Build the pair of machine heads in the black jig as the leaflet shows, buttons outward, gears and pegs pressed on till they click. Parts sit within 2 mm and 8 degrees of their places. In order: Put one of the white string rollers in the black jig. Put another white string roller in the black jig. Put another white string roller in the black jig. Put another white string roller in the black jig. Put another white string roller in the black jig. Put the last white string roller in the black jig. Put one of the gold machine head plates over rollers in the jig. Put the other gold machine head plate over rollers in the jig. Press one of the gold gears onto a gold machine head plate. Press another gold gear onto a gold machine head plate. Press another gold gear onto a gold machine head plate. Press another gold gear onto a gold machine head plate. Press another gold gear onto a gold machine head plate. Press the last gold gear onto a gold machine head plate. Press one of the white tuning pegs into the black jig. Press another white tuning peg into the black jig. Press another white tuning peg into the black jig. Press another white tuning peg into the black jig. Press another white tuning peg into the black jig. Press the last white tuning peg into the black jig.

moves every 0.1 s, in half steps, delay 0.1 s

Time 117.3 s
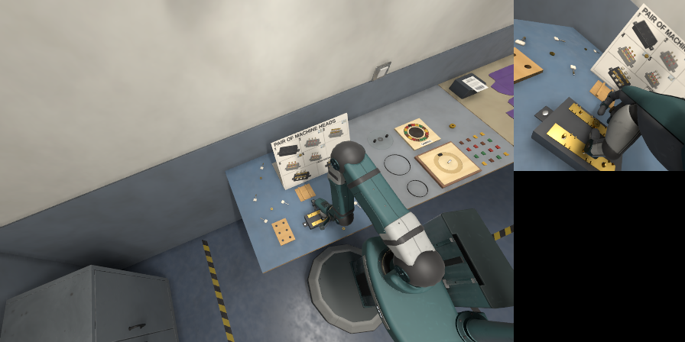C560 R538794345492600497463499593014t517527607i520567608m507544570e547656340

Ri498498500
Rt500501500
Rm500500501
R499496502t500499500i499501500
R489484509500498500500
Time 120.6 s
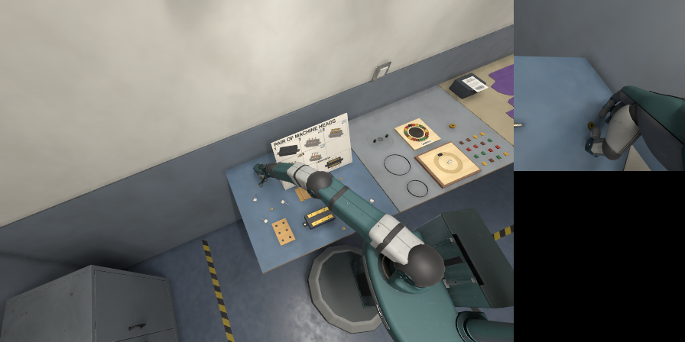C560 R464799403499600499436500577013t517527607i517567608m507543574e530689333

R500516500
R500516500
R500510500
hold
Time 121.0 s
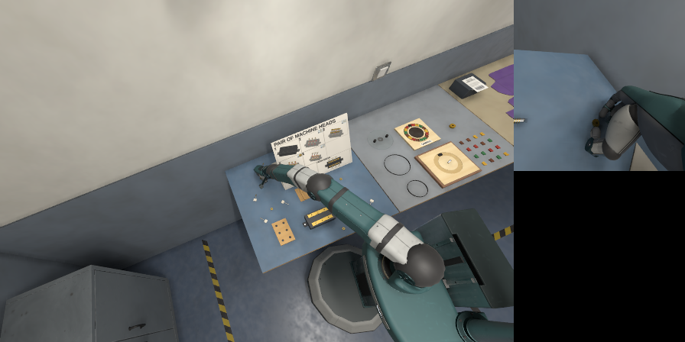C560 R464803403499600499436500577013t517527607i517567608m507543574e530693333

R500502500
Rt501505500i501495500
hold
Ri500495500
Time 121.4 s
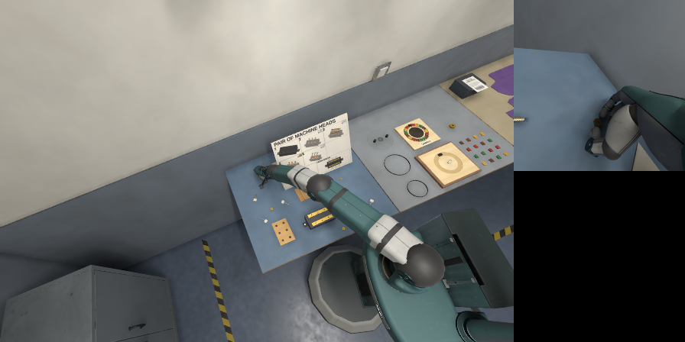C560 R464804403499600499436500577012t517528607i517566608m507543574e530693333

Rt500502500i501495500
Ri501495500
Rt500502500i501495500
Rt500503500i500495500
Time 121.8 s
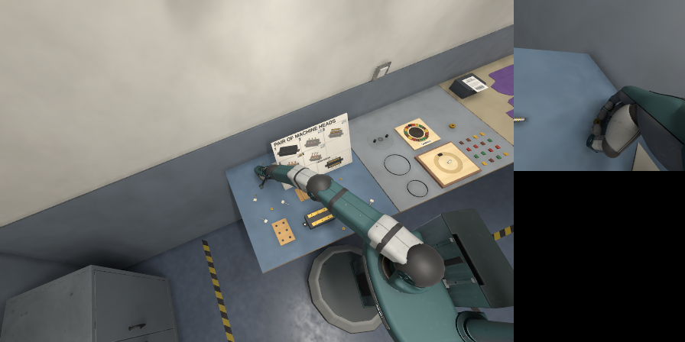C560 R464804403499600499436500577004t518532607i519559608m507543574e530693333

Rt500499499i500499499
Rt500501498i500498498m500500499
Rt500502498i500497498m500500497
Rt500504499
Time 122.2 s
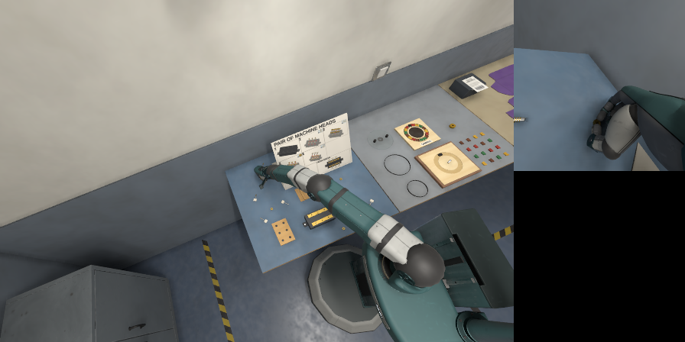C560 R464804403499600499436500577003t518532606i519557608m507543574e530693333

Rm500500497
Ri501496498m500500497
R500500500m500500497
Rm500500497
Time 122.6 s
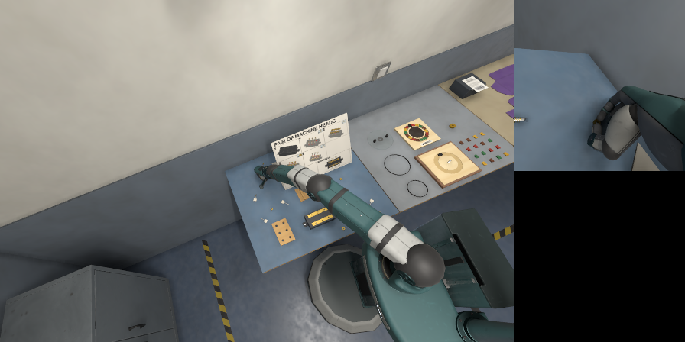C560 R464804403499600499436500577002t518534606i518557608m507543570e530693333

R500496500
R500476500m500500497
R501454498
R508436491
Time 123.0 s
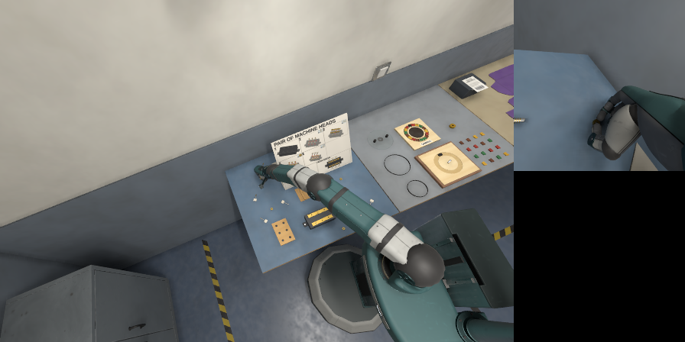C560 R464802403499600499436500577002t518534607i519557608m507543567e530691333

R519432479m500501499
R540454454
R560484434
R572498428498502499500
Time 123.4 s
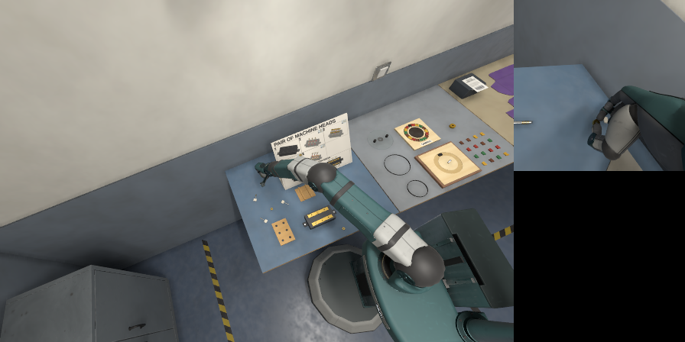C560 R469789397498600500436499577002t518534607i519557608m507544565e530672333

R578500429
R584502438498504499500
R591502445498508499500
R595502455498510499500
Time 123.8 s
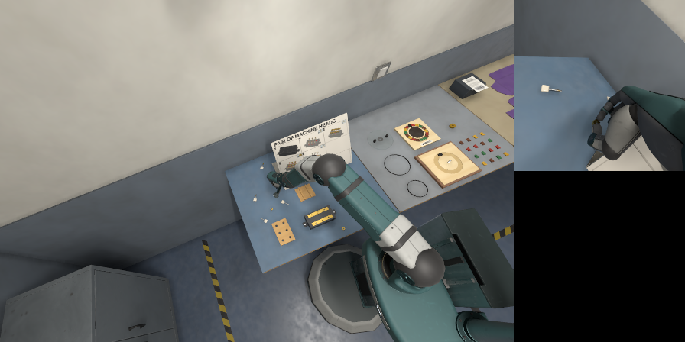C560 R486789382498600500438499578002t518534607i519557608m507544565e533658332

R597502461498510499500
R597502461498512499500
R599500460498512499500
R596500456498512499500
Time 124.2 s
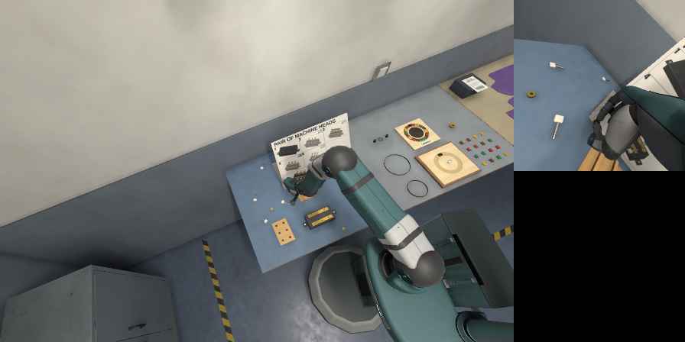C560 R510789372498600499446499584002t518534607i519557608m507544565e541650334

R593500454500512500500
R592502451500512500500
R590502447498514499500
R584502445498514499500
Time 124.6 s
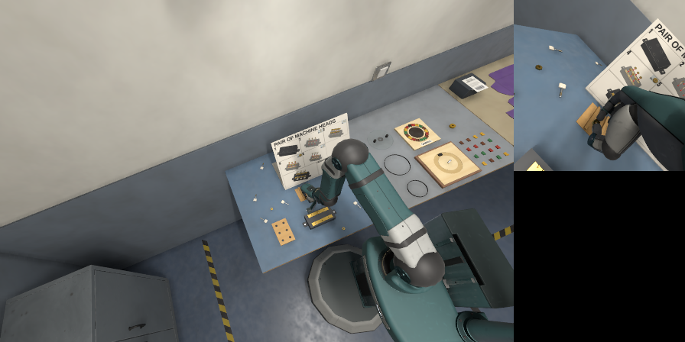C560 R527789362498600500453499588002t518534607i519557608m507544565e547648337

R575502449500512500500
R556500458501508498500
R539500470498506499500
R524502482498504499500
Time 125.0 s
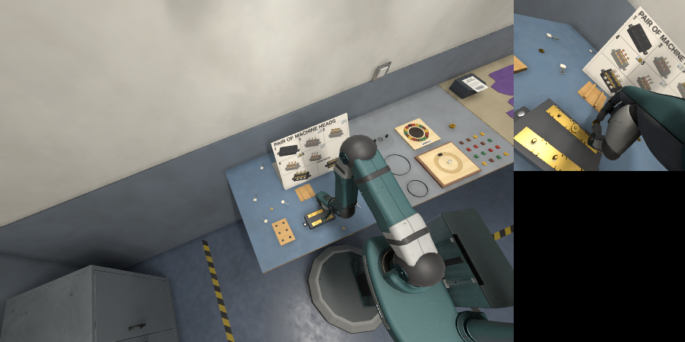C560 R544789350498600500461499592002t518534607i519557608m507544565e553650341

R514502490
hold
hold
hold
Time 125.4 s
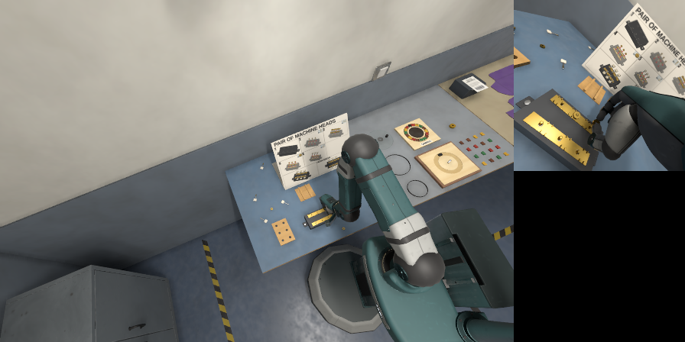C560 R547789348498600499463500593002t518534607i519557608m507544565e554650341

R502506501494500498500
R501512503489500495500
R499512502491500496500
R500512500
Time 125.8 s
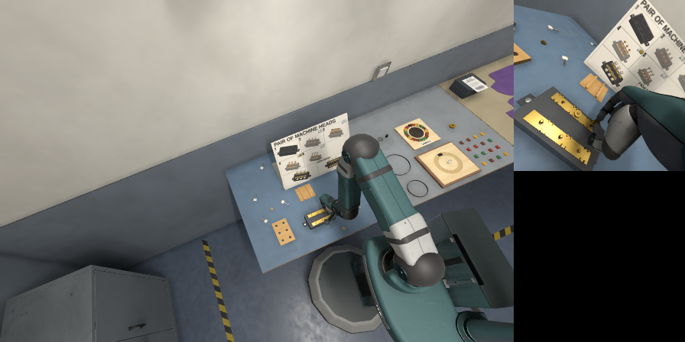C560 R547791348501600494463506593002t518534607i519557608m507544565e554650341

R500510500
R500508500
R500506500
R500506500
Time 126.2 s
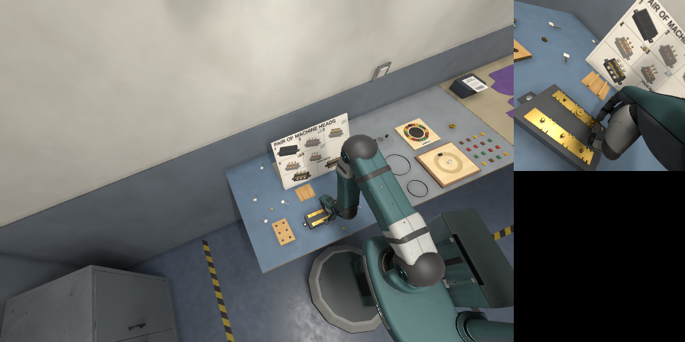C560 R547793348501600494463506593002t518534607i519557608m507544565e554652342

hold
hold
hold
R500504500t501506497i501494497
R500508500t501510494i502490494
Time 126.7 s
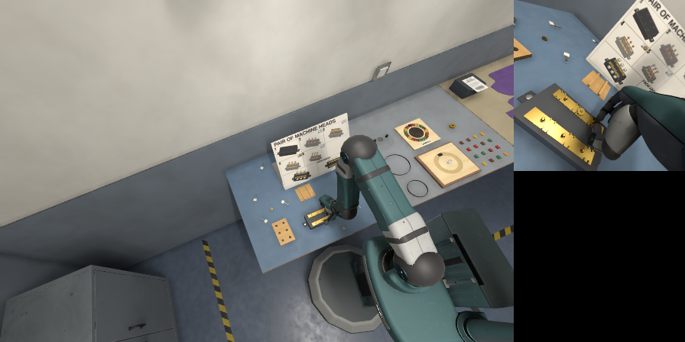C560 R547793348501600494463506593002t518534607i519557608m507544565e554653342

R500510500t501512493i502488493m500500499
R500512500
R500516500
R500518500m500501499
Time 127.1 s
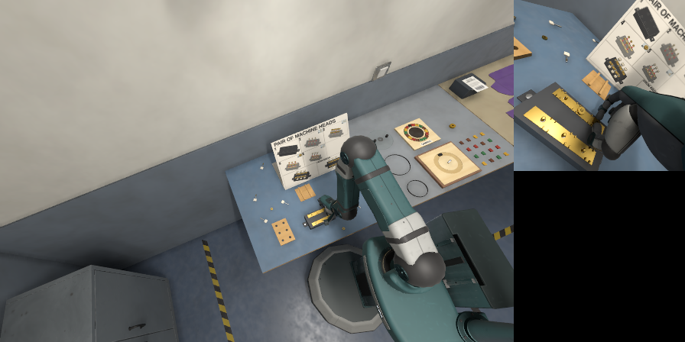C560 R547794348501600494463506593002t518534606i522557608m507544564e554654342

hold
hold
hold
hold
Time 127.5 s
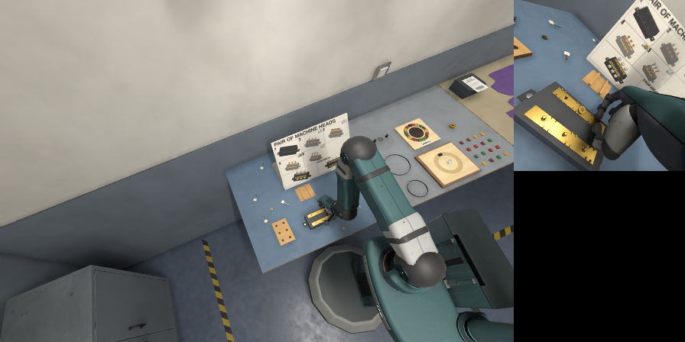C560 R547795348500600494463506593002t518534605i522557608m507545563e553654343

R499508502
R499502502
R502496501
R502490501
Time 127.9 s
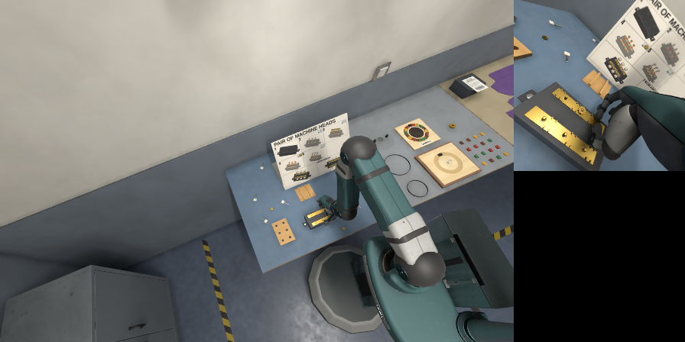C560 R547794348501600494463506593002t518534606i522557608m507545563e553654342

hold
hold
hold
hold
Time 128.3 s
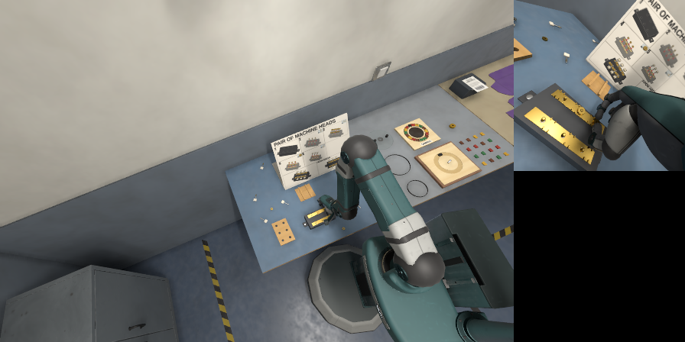C560 R547793348501600494463506593002t518534606i523557609m507545563e554652342

R500502500
R500506500t501509496i498490494
R500506500t500503498i499497498
Rt500499500i501501500
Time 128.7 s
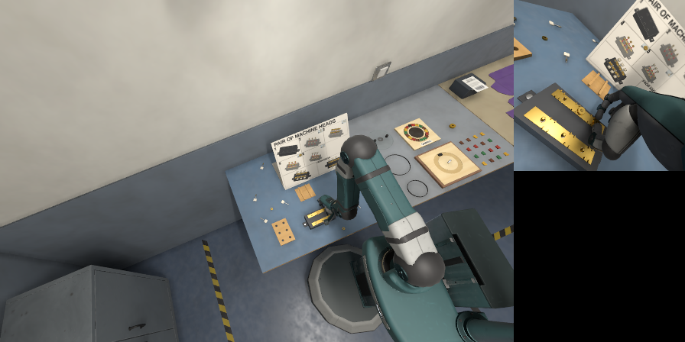C560 R547794348501600494463506593002t518534606i522557609m507545563e554653342

Rt500496500i502503500
Rt500494500i501506500
Rt500494500i499509500m500499505
Rt500497500i497506499m500500506
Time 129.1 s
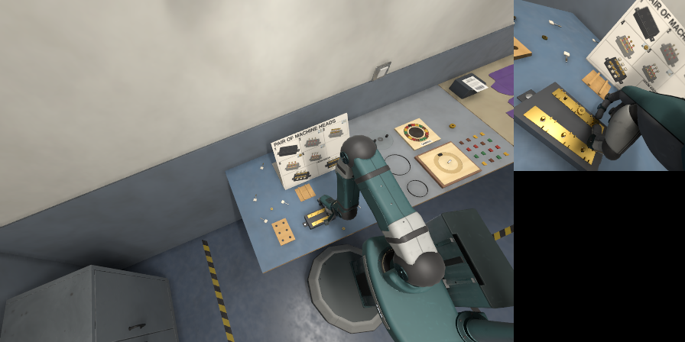C560 R547794348501600494463506593007t517531606i523560609m507545563e554653342

Rm499500506
Rt500501500i497500499m499500505
Ri498500500m500499505
Ri498500500m500499504
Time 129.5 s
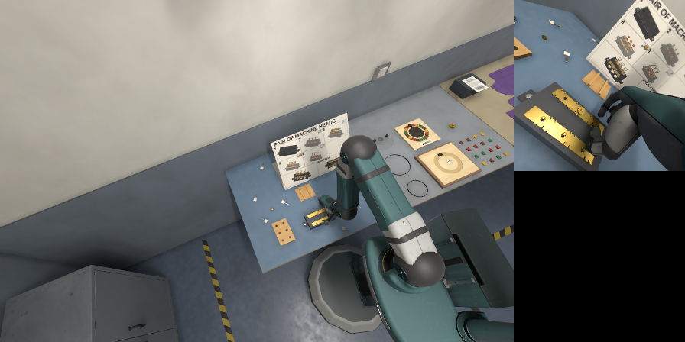C560 R547794348501600494463506593012t517528606i519566608m506545570e554653342

hold
hold
R487484506500498500500t500498500i500501500
R471470512502494501500
